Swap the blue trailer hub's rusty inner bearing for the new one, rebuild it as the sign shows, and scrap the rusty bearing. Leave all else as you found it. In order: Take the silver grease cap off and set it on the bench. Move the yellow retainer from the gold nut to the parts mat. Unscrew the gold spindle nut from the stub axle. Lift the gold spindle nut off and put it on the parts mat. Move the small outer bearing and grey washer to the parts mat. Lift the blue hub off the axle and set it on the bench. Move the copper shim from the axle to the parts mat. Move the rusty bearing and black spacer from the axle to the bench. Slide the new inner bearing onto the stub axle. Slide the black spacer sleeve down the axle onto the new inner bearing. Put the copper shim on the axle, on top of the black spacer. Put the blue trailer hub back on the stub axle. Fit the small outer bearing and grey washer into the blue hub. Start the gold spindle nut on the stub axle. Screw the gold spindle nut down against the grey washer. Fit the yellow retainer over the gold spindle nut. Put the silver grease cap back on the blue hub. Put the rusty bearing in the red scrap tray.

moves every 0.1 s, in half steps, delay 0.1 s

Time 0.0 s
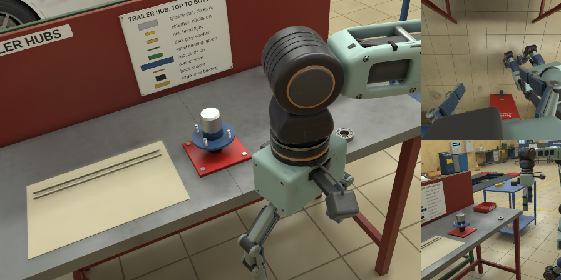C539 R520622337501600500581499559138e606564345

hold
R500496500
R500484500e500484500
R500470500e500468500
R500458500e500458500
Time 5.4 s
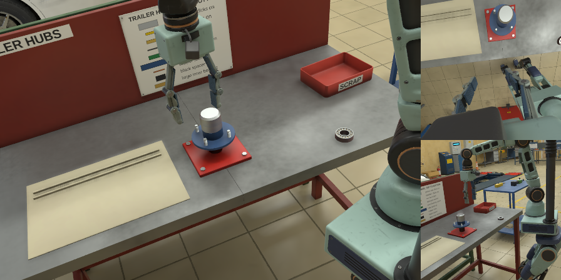C539 R482620429500600500587500548080e562536395

R505550598503506501500
R506550595503506501500
R505552593503506501500
R503550594501506502500
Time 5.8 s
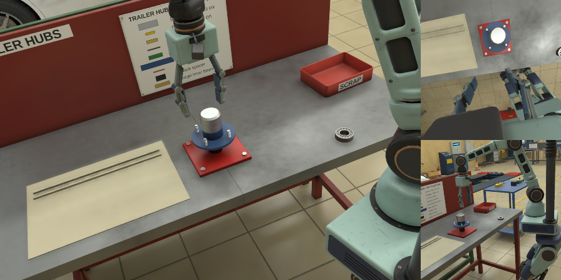C539 R484631450500600500590500545080e555539404

R504548591500506500500
R506544581502506499500
R504532558503506501500
R500516533
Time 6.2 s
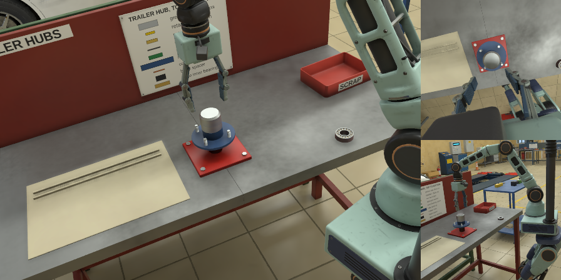C539 R485642470501600499591500540080e547545415

R501508515503502501500
R499504507
hold
hold
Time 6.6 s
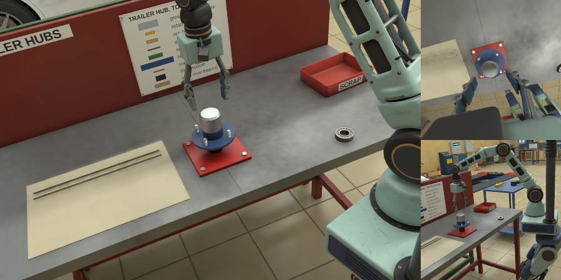C539 R485645475500600500592500539080e546547417

hold
hold
R497510504500502500500
R495524507
R495546504
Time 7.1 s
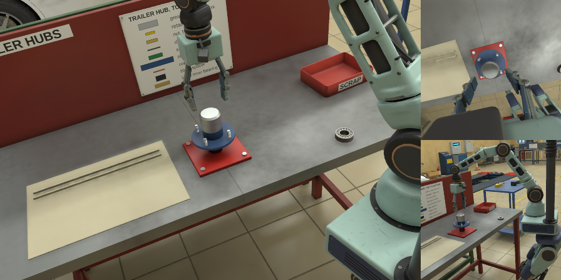C539 R485646475500600501593500538080e546547418

R498562501500502500500
R500558500
R499544503
R500524500
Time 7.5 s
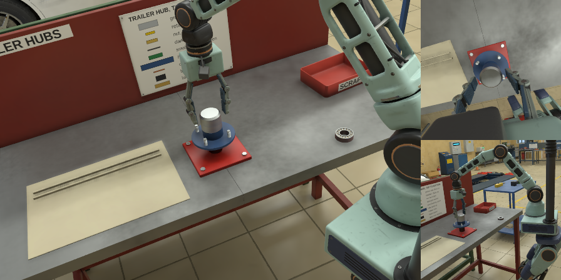C539 R484658475500600500593500537080e543550421

R502510499
R500502500
hold
R500500500500500500460
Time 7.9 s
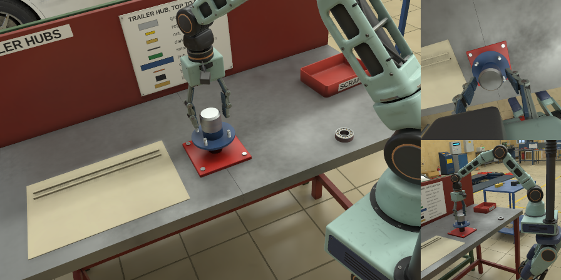C539 R484660475500600500593500537080e542551421

R500500500500500500460
R500500500500500500460
R500500500500500500460
R500498500500500500460
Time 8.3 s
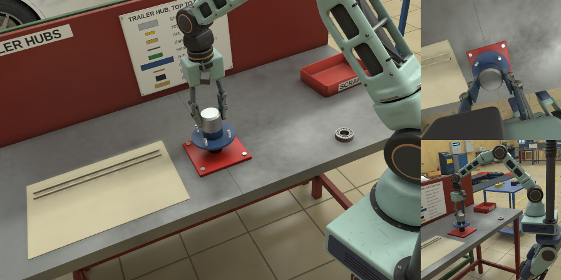C539 R484660475500600500593500537059e542551421

R500498500500500500490
R500498500500500500490
R500500500500500500490
hold
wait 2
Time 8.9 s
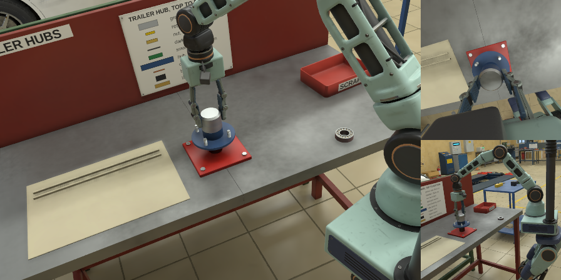C539 R484660475500600500593500537058e542551421

hold
R500488500
R500474500
R500450500
R502438499
R510422502
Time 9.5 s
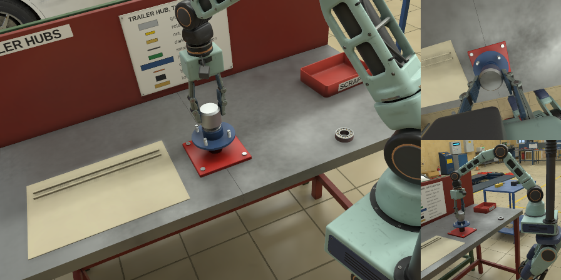C539 R484655475500600501593500537058e543550420

R525420506
R553450512
R577490521
R587530524
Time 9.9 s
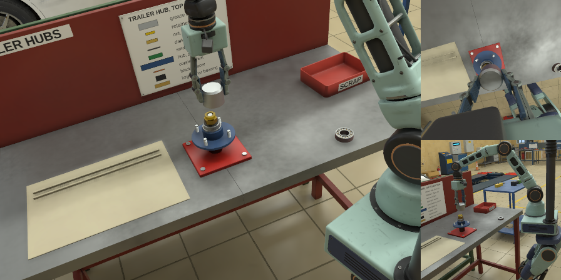C539 R490640477500600501593500537058e549545416

R589554523
R581572521
R574582520
R563590516
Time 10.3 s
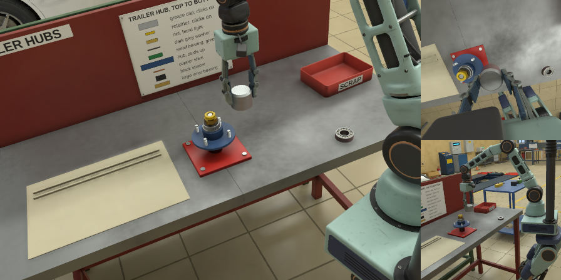C539 R509650481500600500593500537058e556543417

R553596514
R538598510
R526596507
R512578503
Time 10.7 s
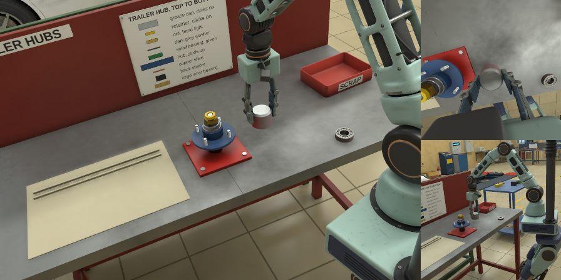C539 R521671484500600500593500537058e555547425

R504556500
R500530500
R499514498
hold
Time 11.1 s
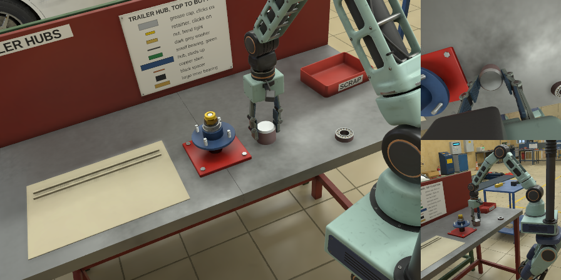C539 R522684485500600500593500537058e552552431

hold
R500504500500500500522
hold
hold
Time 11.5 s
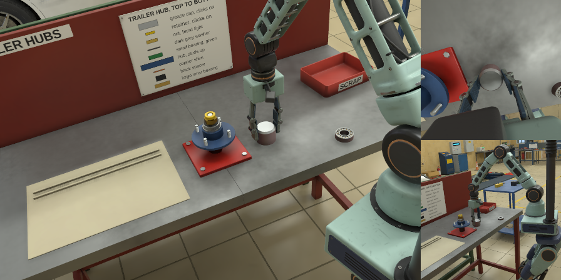C539 R522685485500600500593500537060e552552431

hold
hold
hold
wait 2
R498486501
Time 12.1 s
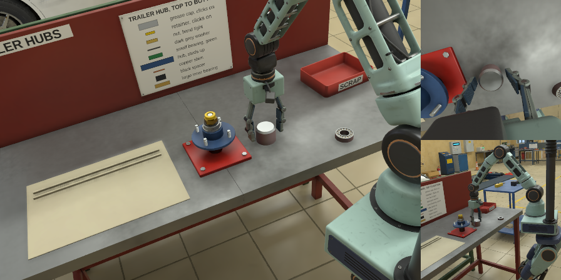C539 R522685485500600500593500537080e552552431

R498470501500500500470
R499444498
R496424497
R484410494
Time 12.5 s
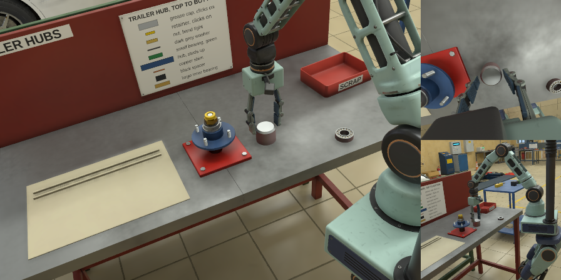C539 R522676485500600500593500537061e554549428

R470408492
R452416488
R437424484
R423436479
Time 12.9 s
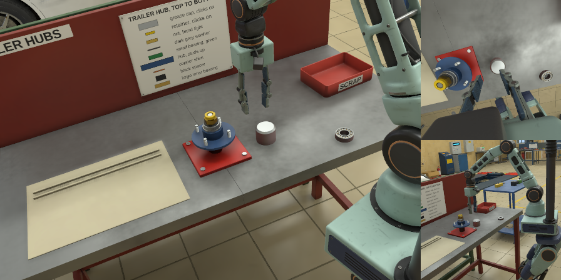C539 R514657483500600501593500537050e557544419

R416448478
R409464477
R409482477
R419506479
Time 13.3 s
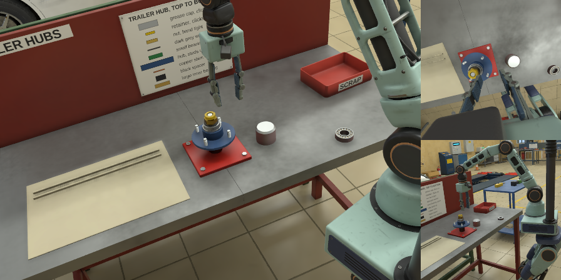C539 R495646478500600501593499537050e552545417

R437528484
R464540491
R488540497
R500526500
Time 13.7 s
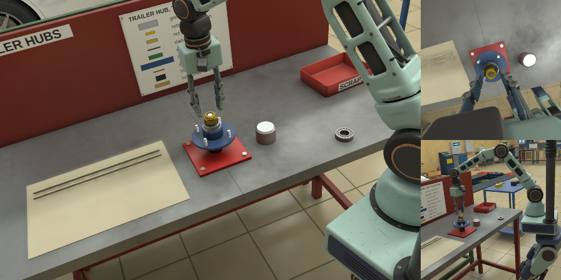C539 R484653475501600500593499537050e544549419

R501512502
hold
hold
R500500500500500500460
R500500500500500500460
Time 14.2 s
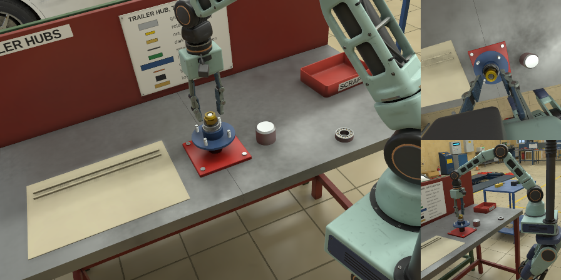C539 R484655475500600500593500537050e543550420

R500500500500500500460
R500500500500500500460
R500498500500500500469
hold
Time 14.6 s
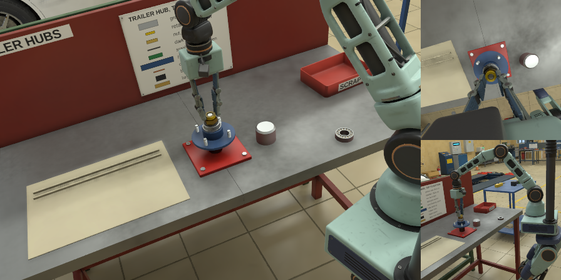C539 R484655476500600500593500537029e543550420

hold
hold
hold
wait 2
R499488498
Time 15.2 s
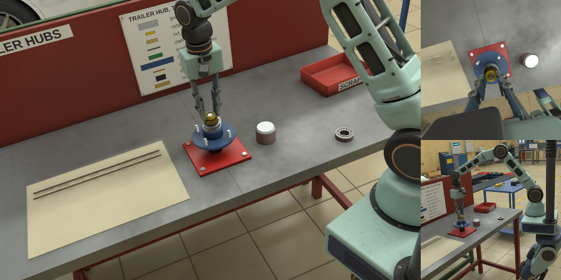C539 R484655476500600500593499537028e543550420

R497476499
R488452494
R474446488
R446468480
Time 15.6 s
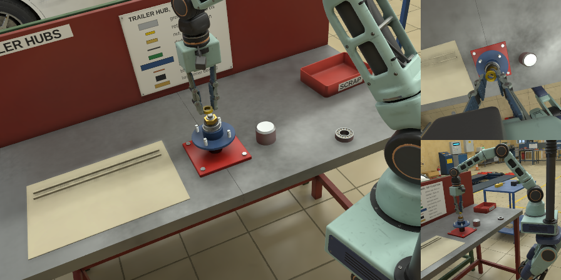C539 R482648475500600501593500537028e544549419

R417490471
R405518464
R407542463
R416562469499500503500
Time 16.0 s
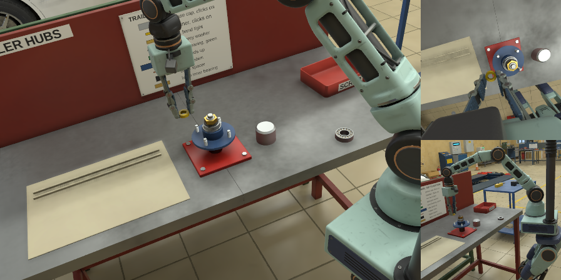C539 R465648468501600500593499537028e535554419

R426578476
R441590480
R455598484
R471600490
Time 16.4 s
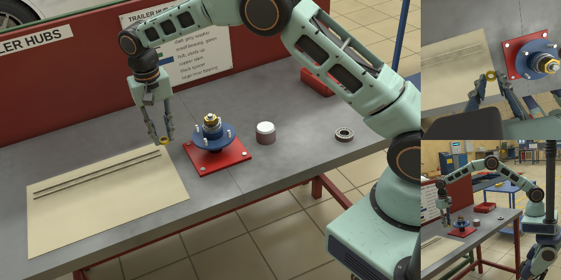C539 R450666463501600500593499537028e522566421

R485598496
R495578498
R497552499
R500528500
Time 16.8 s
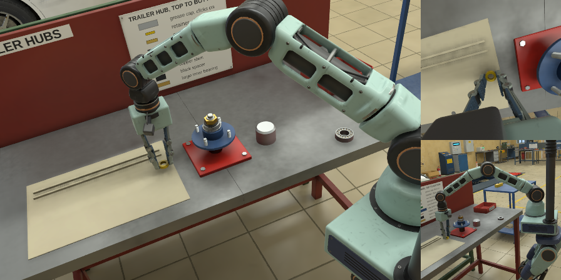C539 R447685462500600500593500537028e516576423

R501516502
hold
hold
R500502500500500500521
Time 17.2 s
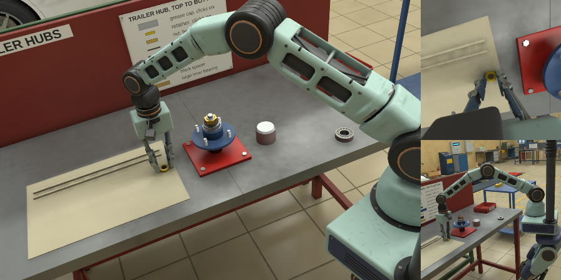C539 R447687462500600500593500537028e515577423

R500500500
hold
hold
hold
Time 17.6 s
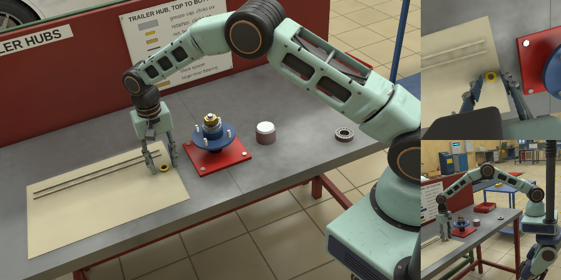C539 R447687462500600500593500537050e515577423

hold
R500484500
R503462501500502500500
R504432500500516500500
R508408503500530500500
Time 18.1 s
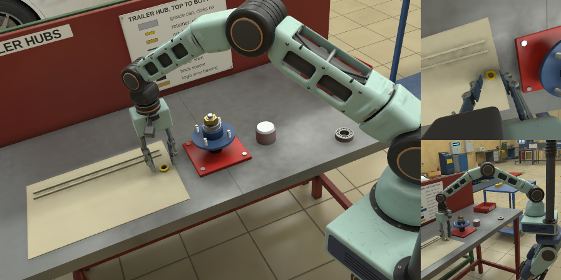C539 R447683462500600500593500537050e516575423

R516394506500536500500
R529392510499538498500
R548404517499538498500
R566418526499538498500
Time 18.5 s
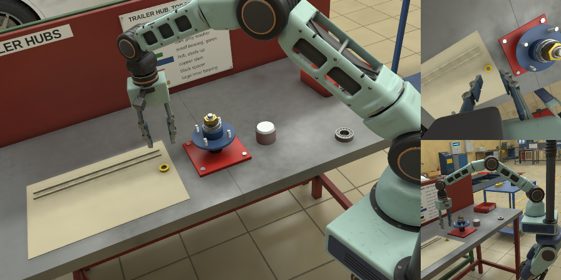C539 R451662463500600500599500512050e522565418

R585442532499536498500
R598464537500536500500
R599490534498538501500
R592508533497538499500
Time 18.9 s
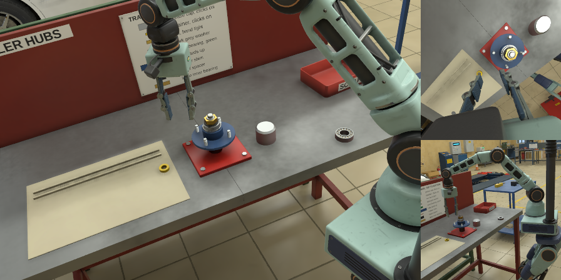C539 R468648470500600501599501484050e534554416

R569516529499538498500
R541514516499540498500
R521508507499556498500
R505502502500574500500
